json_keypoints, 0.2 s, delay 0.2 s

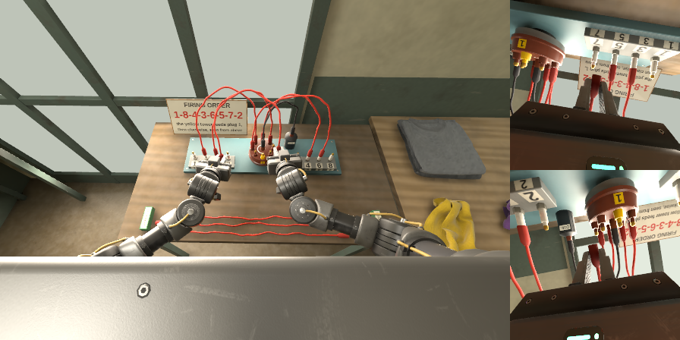R 578 -90 162, 89 9 -44, -11 99 -2, 16. L 561 128 134, 85 -11 -52, 14 99 2, 16. Base. Head 0 60. Camera 116 0 818, 50 0 -87, 0 -100 0
{"right": {"points": [470.9, -100.7, 214.6, 580.1, -107.6, 162.1, 576.2, -72.1, 161.4]}, "left": {"points": [459.3, 141.8, 196.2, 563.7, 145.9, 134.5, 558.5, 110.6, 133.7]}, "base": [0.0, 0.0, 0.000], "head": [-0.001, 1.048]}

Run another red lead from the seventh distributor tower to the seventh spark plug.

{"right": {"points": [519.0, -89.5, 201.2, 628.3, -87.2, 150.9, 626.1, -67.4, 150.8]}, "left": {"points": [505.7, 130.5, 183.1, 609.9, 124.3, 123.2, 606.8, 104.5, 123.2]}, "base": [0.1, 0.0, 0.000]}
